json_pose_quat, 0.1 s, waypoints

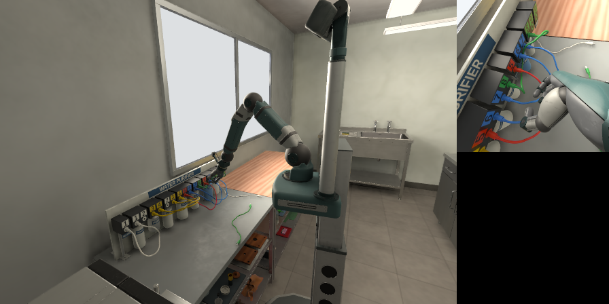R 607 -145 242, 69 39 -61, -9 -79 -61, 16, tips 17 25 106, 17 69 108, 6 43 75. Base. Camera -6 1002 768, 37 -90 -25, -93 -37 -4
{"arm": {"position": [0.607, -0.145, 0.242], "rotation": [0.285, -0.883, 0.161, -0.337], "gripper": 0.016, "thumb": [0.017, 0.025, 0.106], "index": [0.017, 0.069, 0.108], "middle": [0.006, 0.043, 0.075]}, "base": [0.000, 0.000, 0.000]}

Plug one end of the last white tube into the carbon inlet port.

{"arm": {"position": [0.582, -0.172, 0.253], "rotation": [0.289, -0.882, 0.165, -0.334], "thumb": [0.017, 0.025, 0.107]}}
